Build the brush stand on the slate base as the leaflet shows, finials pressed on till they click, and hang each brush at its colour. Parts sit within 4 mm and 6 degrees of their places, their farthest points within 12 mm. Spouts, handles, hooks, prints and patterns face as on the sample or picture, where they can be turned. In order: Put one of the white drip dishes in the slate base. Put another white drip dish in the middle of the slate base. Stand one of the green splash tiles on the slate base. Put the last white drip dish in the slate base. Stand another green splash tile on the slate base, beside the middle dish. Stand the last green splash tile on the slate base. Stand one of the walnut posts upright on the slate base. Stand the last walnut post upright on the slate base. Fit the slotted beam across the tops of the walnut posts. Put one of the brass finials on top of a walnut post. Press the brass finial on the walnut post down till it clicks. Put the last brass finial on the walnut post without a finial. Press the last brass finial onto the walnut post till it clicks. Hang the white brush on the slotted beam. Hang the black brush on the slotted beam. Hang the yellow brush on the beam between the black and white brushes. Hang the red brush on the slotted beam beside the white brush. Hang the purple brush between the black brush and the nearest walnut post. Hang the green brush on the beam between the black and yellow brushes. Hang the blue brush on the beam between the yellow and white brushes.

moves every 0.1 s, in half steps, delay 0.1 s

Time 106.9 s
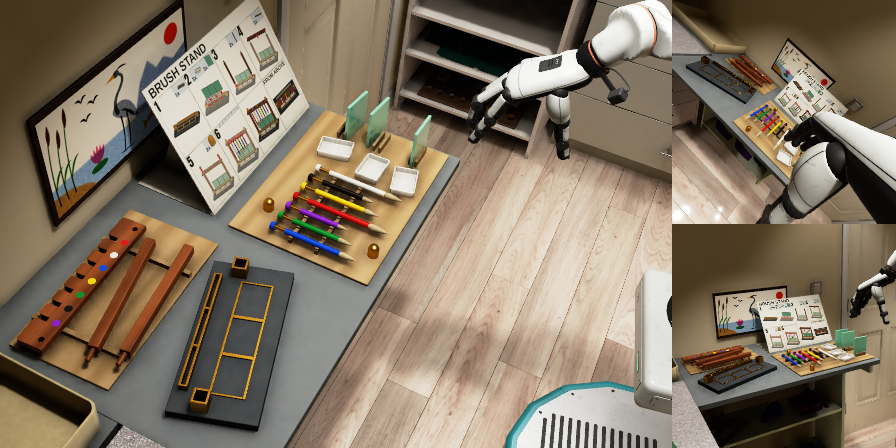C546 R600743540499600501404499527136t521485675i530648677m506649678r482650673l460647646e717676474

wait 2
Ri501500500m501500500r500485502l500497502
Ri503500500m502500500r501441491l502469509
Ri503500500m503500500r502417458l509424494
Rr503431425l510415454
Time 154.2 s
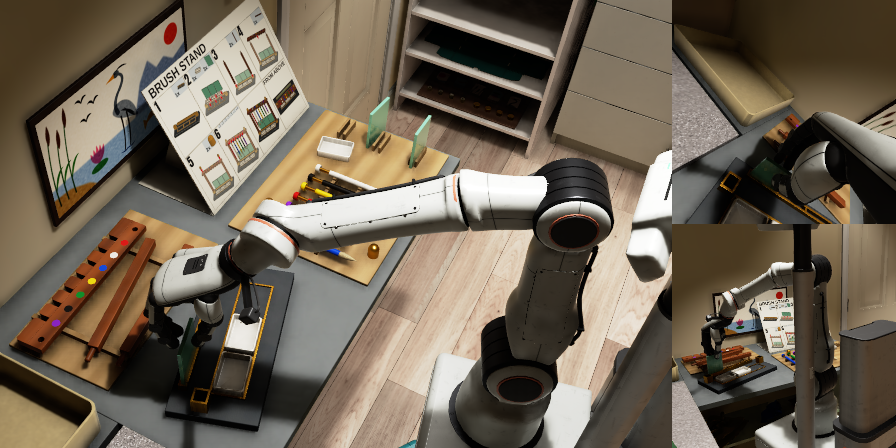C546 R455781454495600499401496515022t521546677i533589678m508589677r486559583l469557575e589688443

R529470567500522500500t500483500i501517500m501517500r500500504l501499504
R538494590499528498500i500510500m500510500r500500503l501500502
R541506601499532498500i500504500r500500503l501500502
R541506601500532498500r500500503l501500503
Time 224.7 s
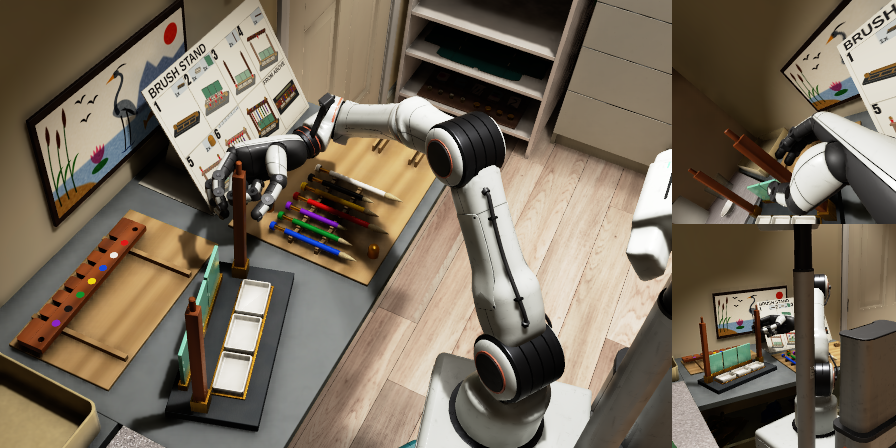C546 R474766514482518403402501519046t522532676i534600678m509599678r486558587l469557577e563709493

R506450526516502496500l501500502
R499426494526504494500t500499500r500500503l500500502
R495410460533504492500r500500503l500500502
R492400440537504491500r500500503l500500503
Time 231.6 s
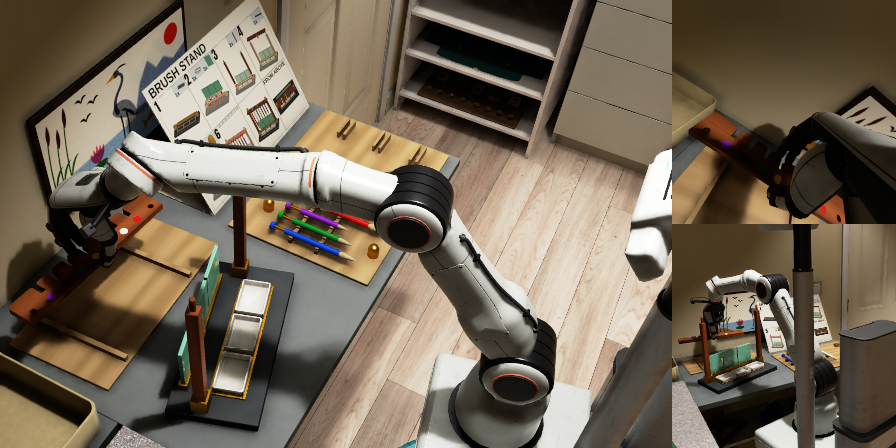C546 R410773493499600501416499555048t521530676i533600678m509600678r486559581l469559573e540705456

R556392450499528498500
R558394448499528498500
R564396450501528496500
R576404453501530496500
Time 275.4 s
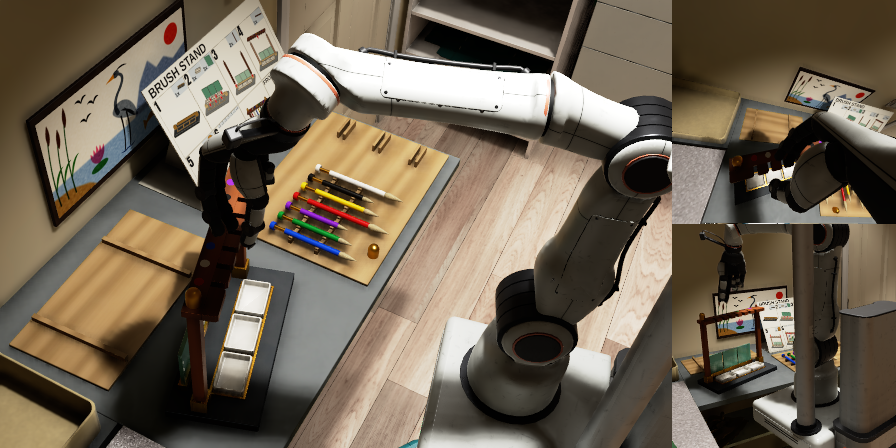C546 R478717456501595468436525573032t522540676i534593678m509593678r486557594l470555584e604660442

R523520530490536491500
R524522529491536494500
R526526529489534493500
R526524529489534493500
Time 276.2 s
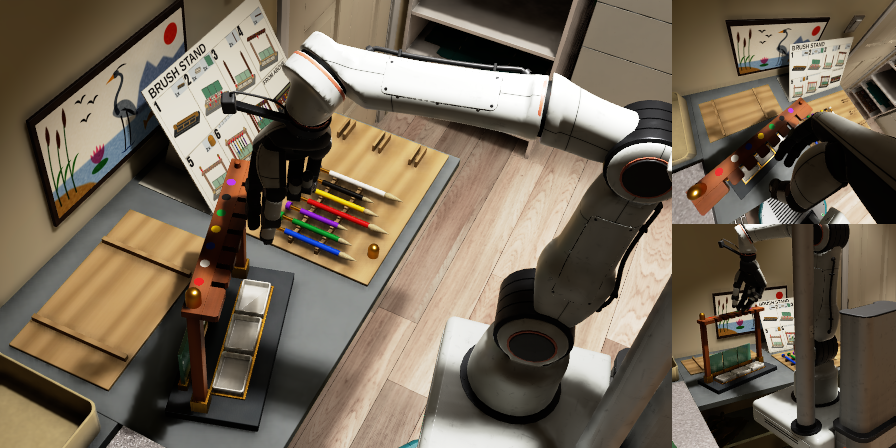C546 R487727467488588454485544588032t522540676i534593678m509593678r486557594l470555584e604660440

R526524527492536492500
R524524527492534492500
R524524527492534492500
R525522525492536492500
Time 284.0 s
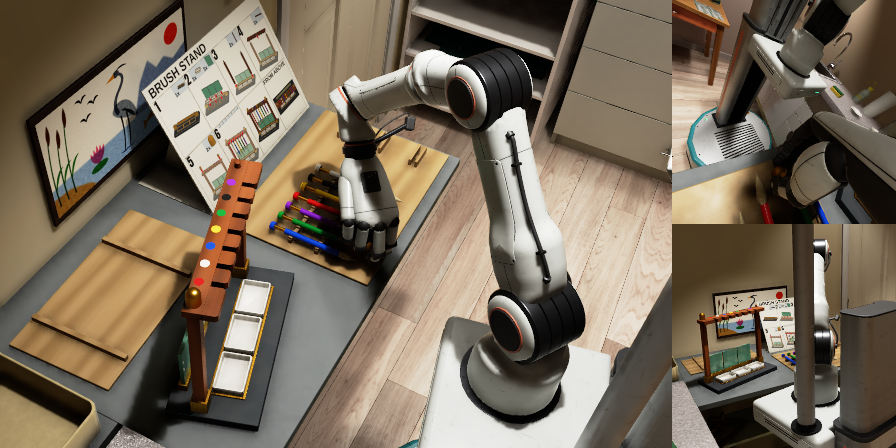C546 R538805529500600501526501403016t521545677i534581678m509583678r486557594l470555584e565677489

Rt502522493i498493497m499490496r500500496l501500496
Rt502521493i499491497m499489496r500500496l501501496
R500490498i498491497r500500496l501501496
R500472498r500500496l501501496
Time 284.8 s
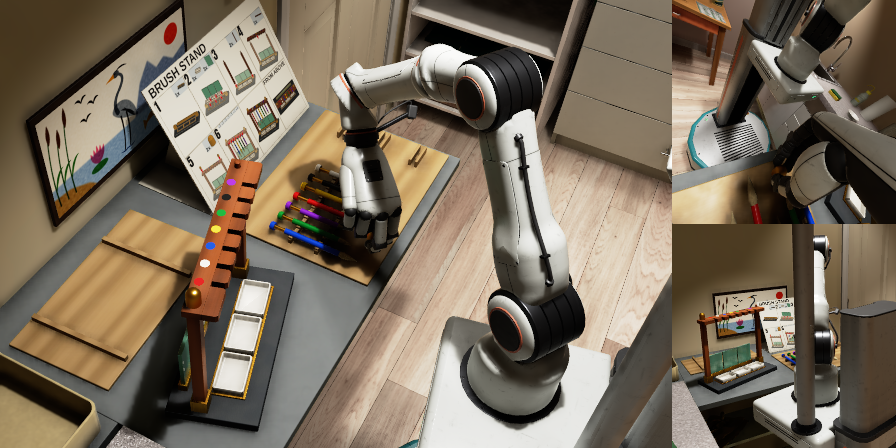C546 R538795529497600502528503404012t522548676i533581677m508582678r486557586l470557577e568673484

R486468499500474525500t501527490i498487495m499486493r500501496l500501497
R484472498500472527500l500501498
R484474498500472527500r500502498l500501499
R484476498500472525500m500485493l500501499
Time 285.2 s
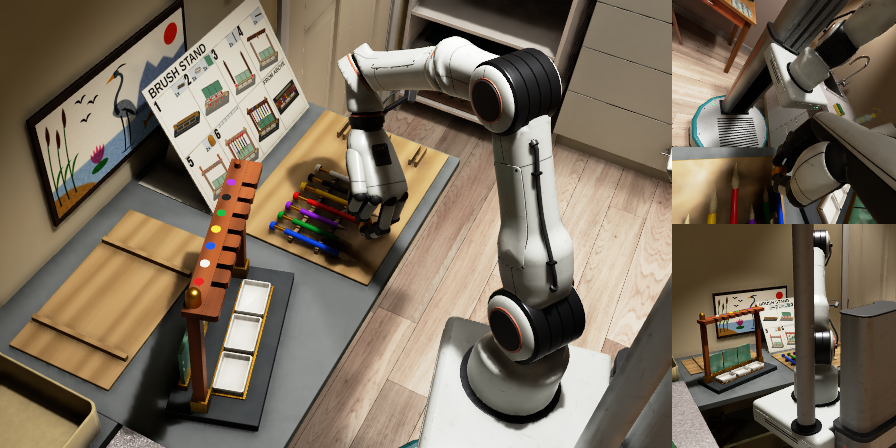C546 R534786528479598500545510411011t522549675i534580677m508582678r486558581l469558573e572669478

R486476499500472525500
R486478499502472525500r499502499
R486478499502472525500
R486478499502472525500
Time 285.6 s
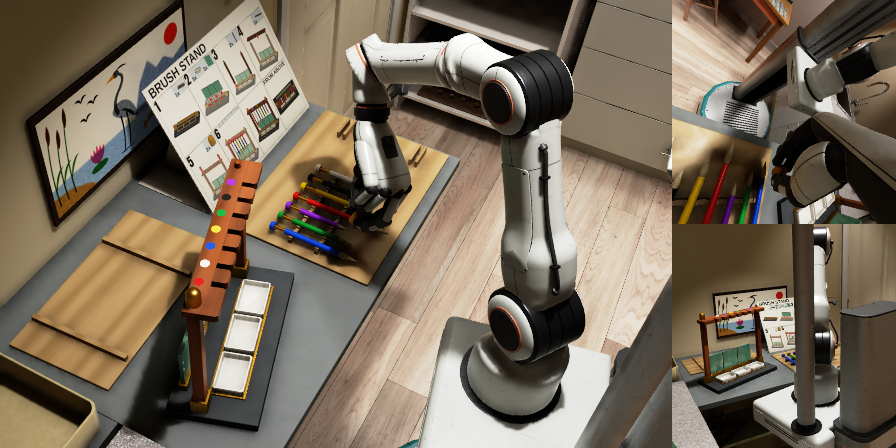C546 R529781528461592494560520423011t522549675i534580677m509582678r486560580l469559572e575667474

R485480501504472524500
R485480501504472524500
R486480499504472524500
R487480501504472524500
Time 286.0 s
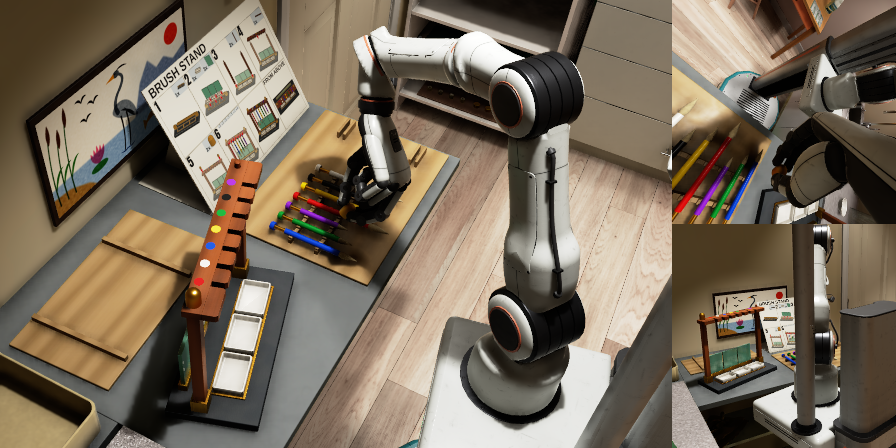C546 R525776528446583485571535438011t522549675i534580677m509582678r485561579l469559572e577665471

R487480501506472524500
R485480501506470526500
R485482501504470524500
R483480502504472524500
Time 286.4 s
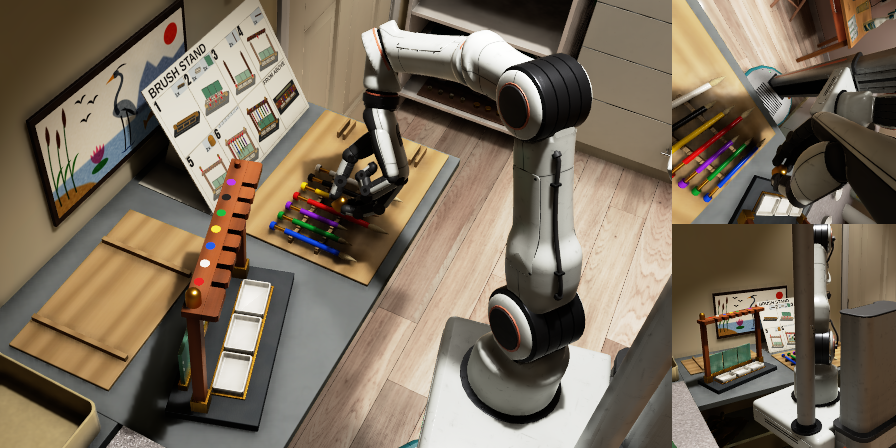C546 R521772528436573475575551457011t522549675i534580677m509582678r485561579l469559572e579664469

R484480500506472524500
R485480501508472525500
R484480500508472525500
R483480502507472522500
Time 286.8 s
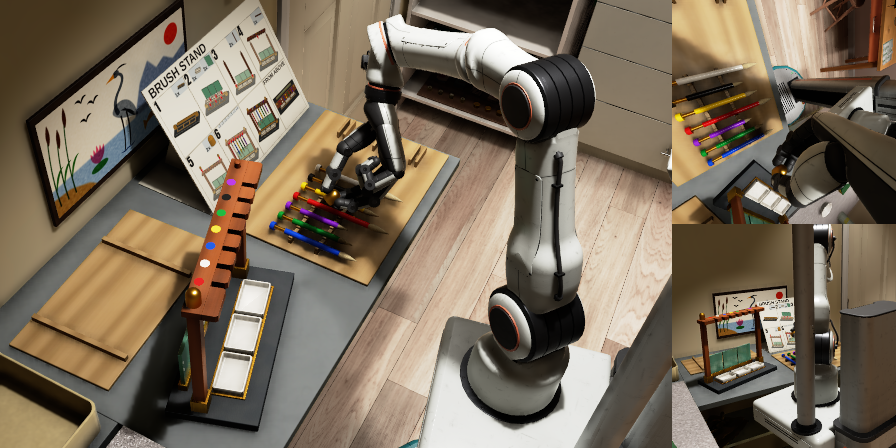C546 R517767527431562463572566476011t522549675i534580677m509582678r485561579l469559572e579664468

R483480502509470523500
R483480502509470523500
R484480500509472523500
R482480500511472521500
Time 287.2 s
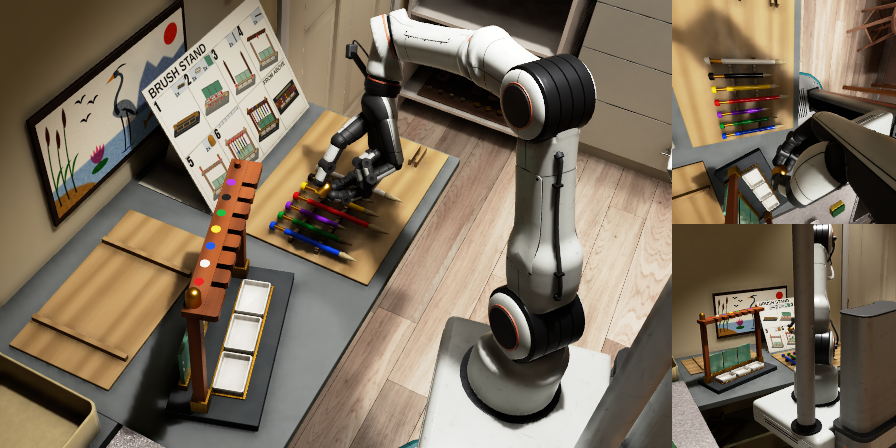C546 R513762527431553450562578496011t522549675i534580677m509582678r485561579l469559572e580664469

R482480500513472522500
R482478500511472521500t500526491
R482480500511472521500
R481480502513472524500
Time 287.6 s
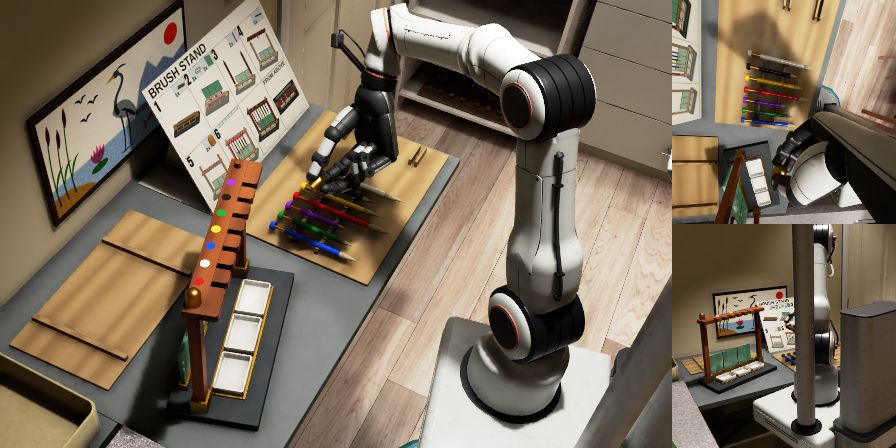C546 R509758527436546439548587516011t522549675i534580677m509582678r485561579l469559572e579664469

R485484501510478519500
R494490499
R499496498
hold
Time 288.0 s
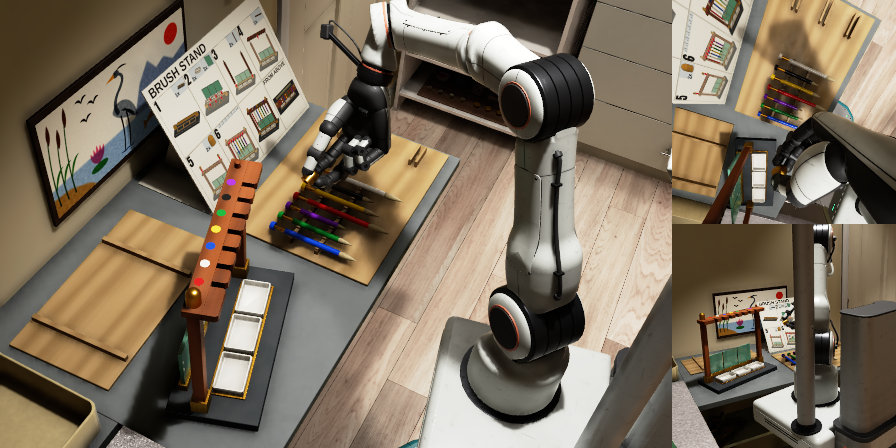C546 R506755527441543432533590528011t522549676i534580677m509582678r485561579l469559572e579664469

hold
R492490500506488510500
R484482500510474519500
R482478500511470521500
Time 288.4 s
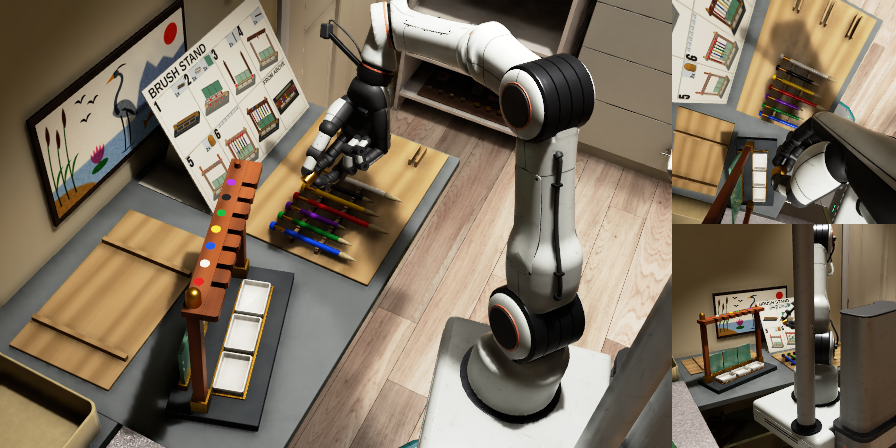C546 R506754527442543431530590531011t522549676i534580677m509582678r485561579l469559572e579664469

R480478499513470522500
R480476499516472520500
R480478499514472520500
R480476499515472522500
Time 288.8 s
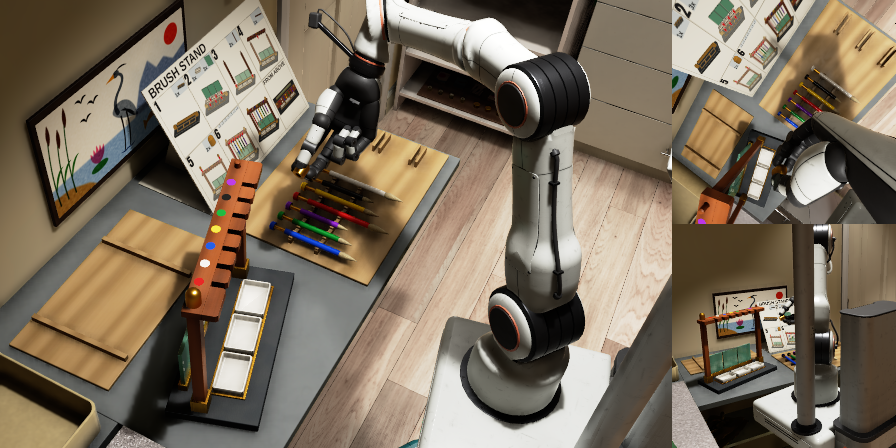C546 R502749527453542423507589544011t522549676i534580677m509582678r485561579l469559572e578665470

R480478497516472520500
R480474497516472520500
R480476497516474520500
R480476497518474521500
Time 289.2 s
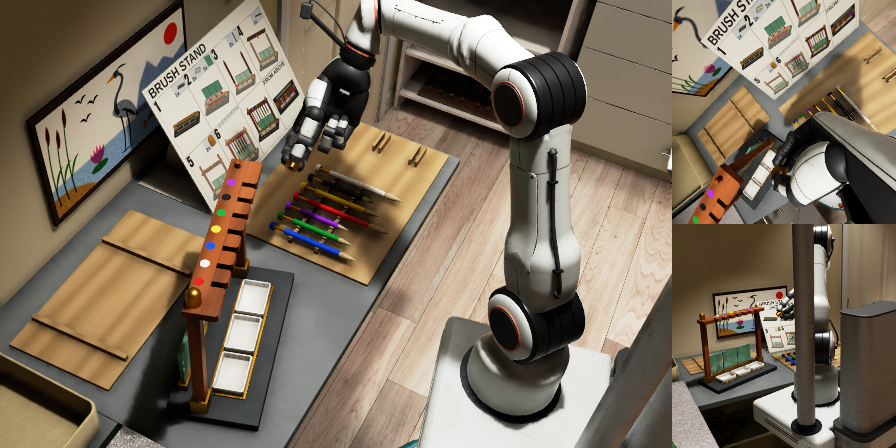C546 R498745526464545418483583553011t522549676i534580677m509582678r485561579l469559572e577665471

R480476497518474521500
R483474496518474519500
R483476496518472519500
R481474495518472521500
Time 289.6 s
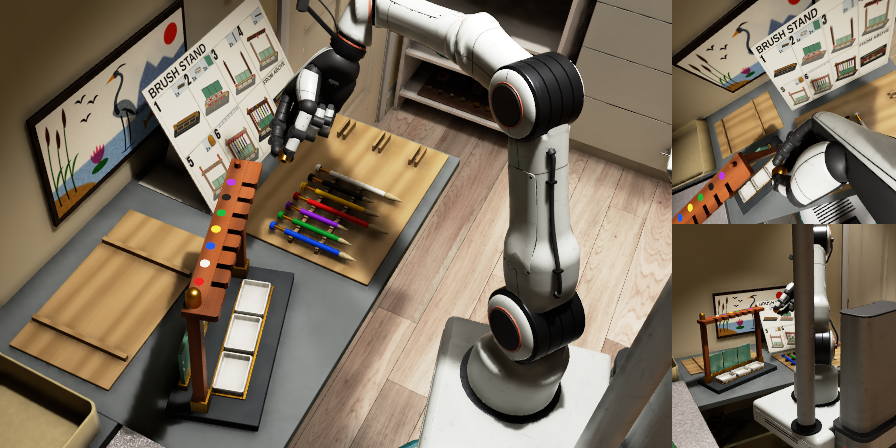C546 R494740526475552418459571557011t522549676i534580677m509582678r485561579l469559572e576665471

R481476495518474521500
R481476495518474519500
R481474495518474519500
R481474495520474519500
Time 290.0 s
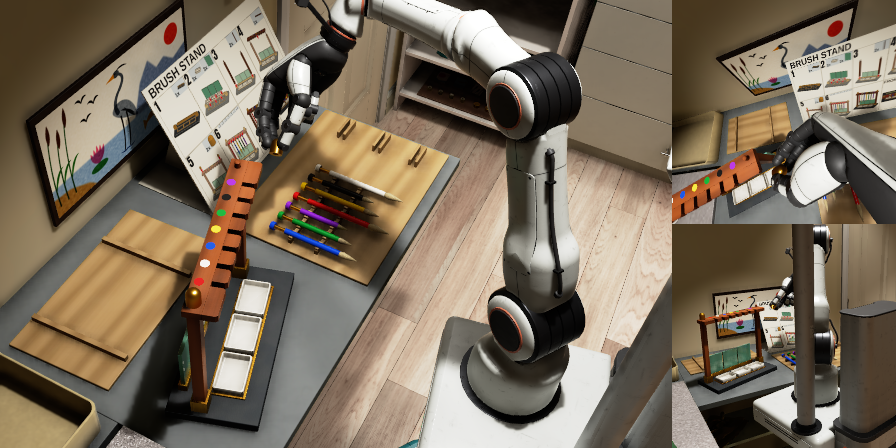C546 R490735525484560422438556555011t522549676i534580677m509582678r485561579l469559572e576665471

R481472495520474519500
R481474493518474519500t499526490
R481474493518474519500
R481472493520474519500
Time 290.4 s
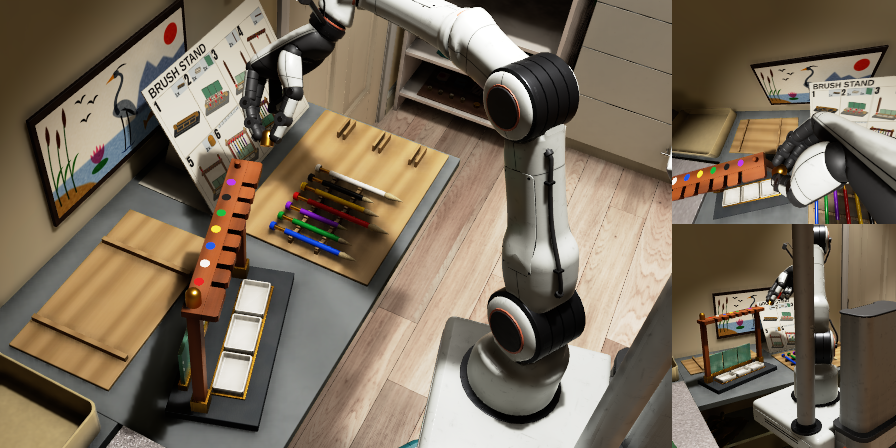C546 R485730525491570429420538547011t522549676i534580677m509582678r485561579l469559572e575665471

R481470493520476519500
R481470493520476519500
R481472493522476518500
R479470493522476518500
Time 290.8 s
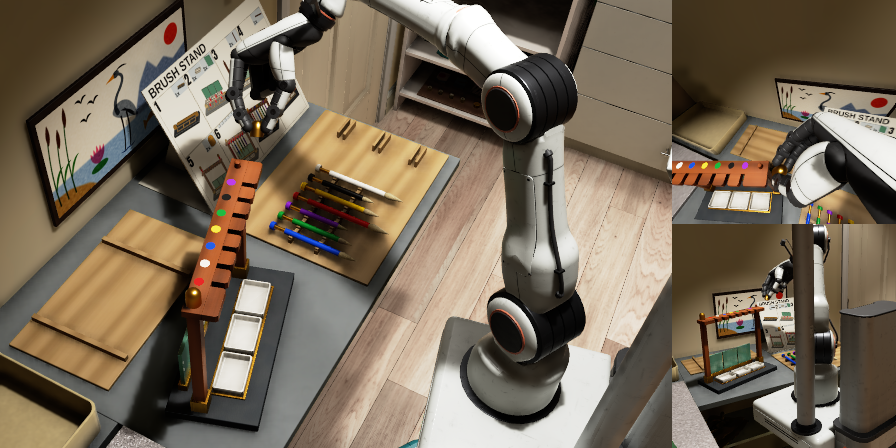C546 R481725525494580440408519534011t521549676i534580677m509582678r485561579l469559572e574665470

R480474489520476517500
R483500484512480517500
R487526478502486515500
R492536482496492509500
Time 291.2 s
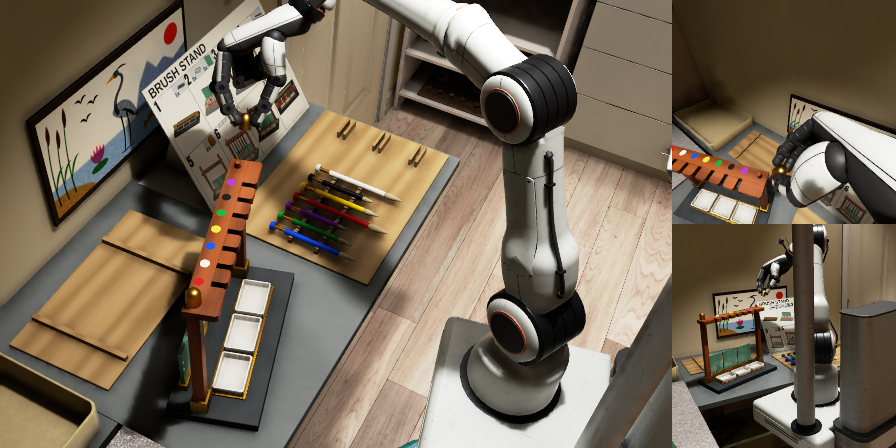C546 R476722523493587451402503519011t521549676i534580677m509582678r485561579l469559572e574665469

R497530487493498504500
R502516492
hold
hold
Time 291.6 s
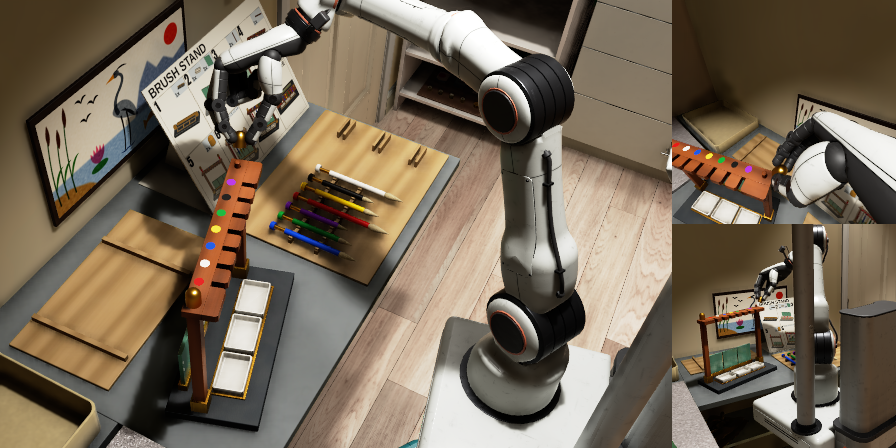C546 R474728520491585448401499515011t521549676i534580677m509582678r485561579l469559572e573665469

hold
hold
R503502486498500500500
R504504476496502499500
R502504474496502499500
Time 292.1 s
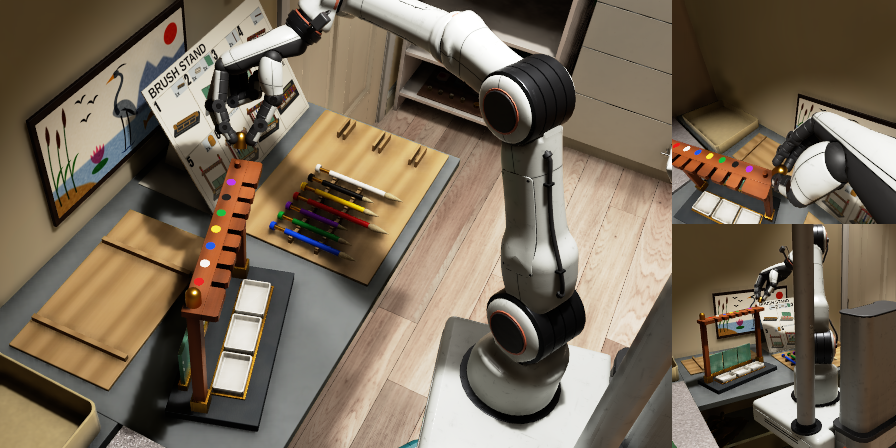C546 R475729519491585448401500516011t521549676i534580677m509582678r485561579l469559572e573665469

R501502480
R500502484
R499500485
R500498490502500499500
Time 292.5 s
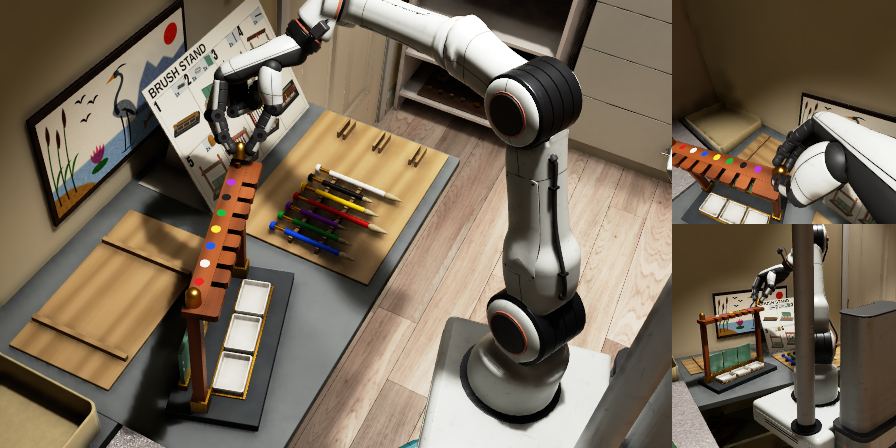C546 R475730515491584446401500516011t521549676i534580677m509582678r485561579l469559572e575664466

R500498492506500499500
R501496488519500498500
R500496484530498495500
R500494482536498495500
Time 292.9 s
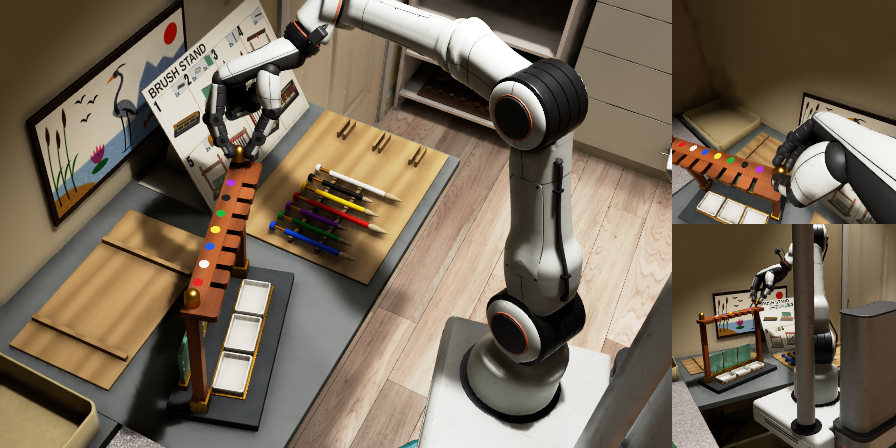C546 R474730513492587452401500517011t521549675i534580677m509582678r485561579l469559572e576663463

R500496484536500495500
R500496484536500495500
R500498484536500495500
R499500485536500495500t500525491m499484492
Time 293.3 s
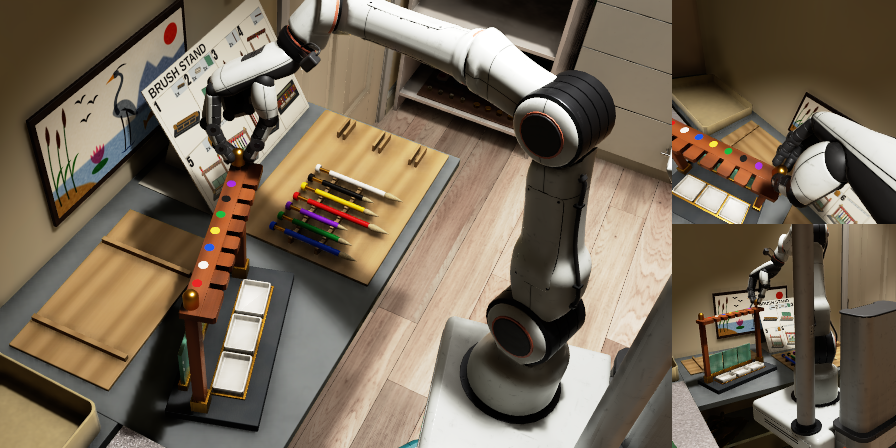C546 R474730511497597477401501516011t521549675i534580677m509582678r485561579l469559572e582660453

R501500488532500496500
R499502494521498497500
R499502498
R500506500502500500500
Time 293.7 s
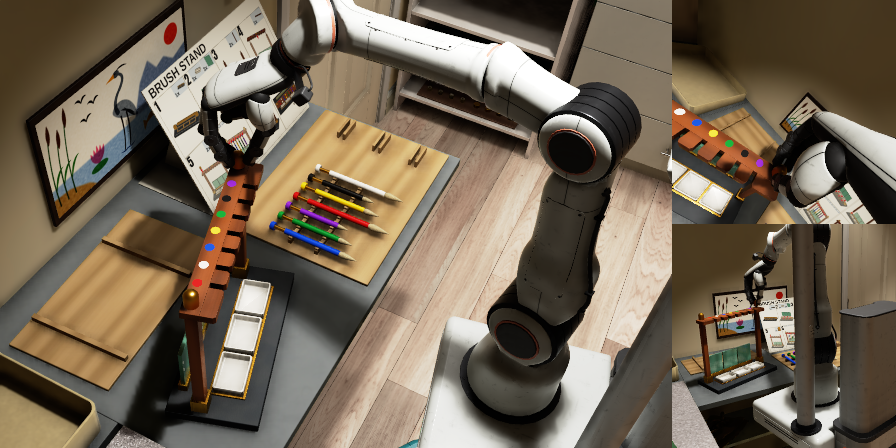C546 R474730510501600499401501516011t521549676i534579677m508582678r485561579l469559572e588659446

R502506500
hold
R502500500
hold
hold
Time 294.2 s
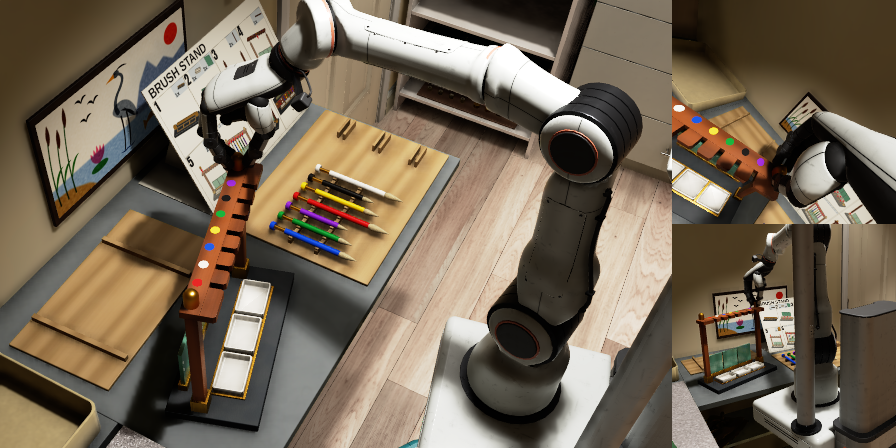C546 R474732510500600500401500516011t521549676i534579677m508582678r485561579l469559572e588659446

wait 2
Rt500513496i498494498m500492496
Rt500499500i500499500m500499500
Ri500501500m500501500
Rt500499500i500502500m500502500
R500500498t500499500i500503500m500502500
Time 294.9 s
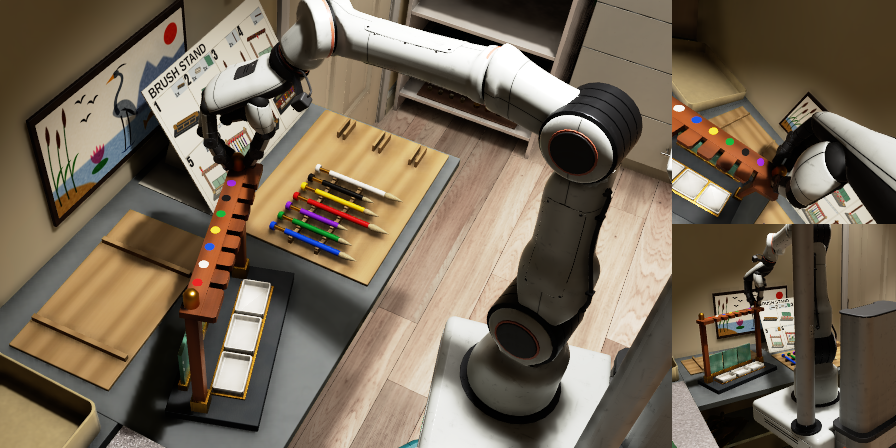C546 R474732510500600500401500516014t522547676i534580677m508583678r485561579l469559572e588659446

Rt500498500i500503500m500502500
Rt500495500i500507500m500506500r500498505l501498504
Rt500495500
Rt500498501i500505501m501503500r501496506l501498508
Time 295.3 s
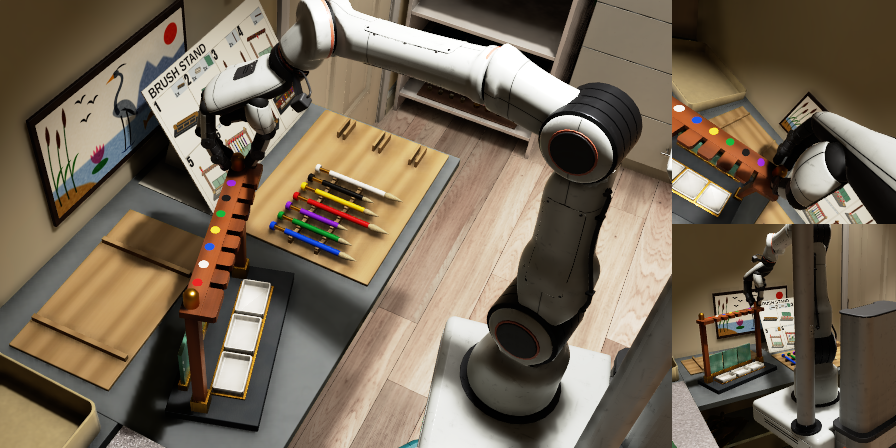C546 R473732510500600500401500516020t521544676i534585677m508587678r485560581l469559573e588659446

Rt500501501r500499507l501499506
R502492500r500499506l500500505
R502482500t500501500r500501505l500500502
R502474500r500500503l500500502
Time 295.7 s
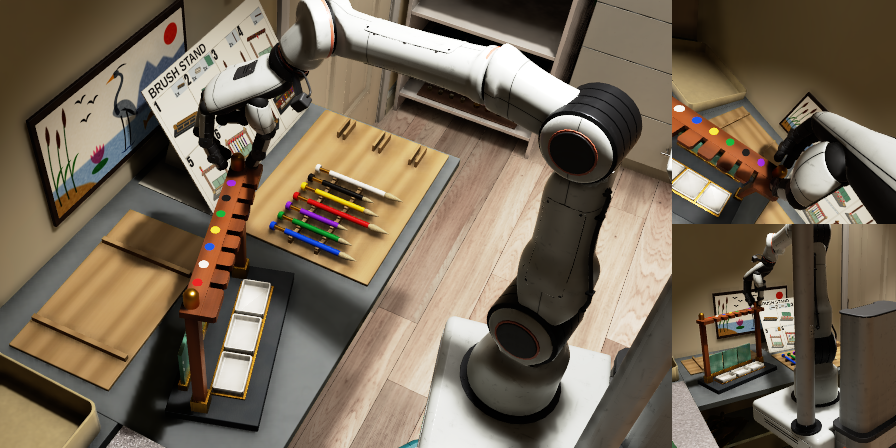C546 R473731510500600500401500516026t521543677i534590678m509590678r486557590l469556581e588659446

R503472503r500500503
R503476503l501500502
Rl501499501
Rl501499501
